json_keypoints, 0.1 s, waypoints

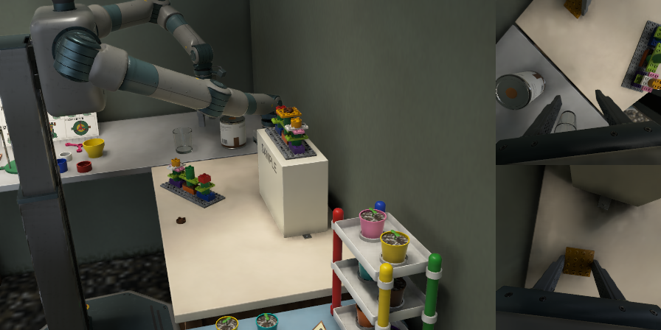R 701 53 13, 0 0 -100, -100 -6 0, 63. L 504 250 177, 0 -1 -100, -61 -79 1, 80. Base. Camera 109 -1808 911, 24 88 -41, 96 -28 -5
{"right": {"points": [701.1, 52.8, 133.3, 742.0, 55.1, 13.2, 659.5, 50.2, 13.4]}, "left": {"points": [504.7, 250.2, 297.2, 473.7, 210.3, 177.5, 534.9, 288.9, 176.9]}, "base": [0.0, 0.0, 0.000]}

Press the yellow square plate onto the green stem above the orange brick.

{"right": {"points": [700.3, 52.3, 136.1, 737.1, 54.7, 16.2, 664.7, 49.8, 15.9]}, "left": {"points": [504.5, 249.7, 296.8, 473.9, 209.7, 177.0, 535.5, 288.0, 176.6]}, "base": [0.1, -0.1, 0.000]}
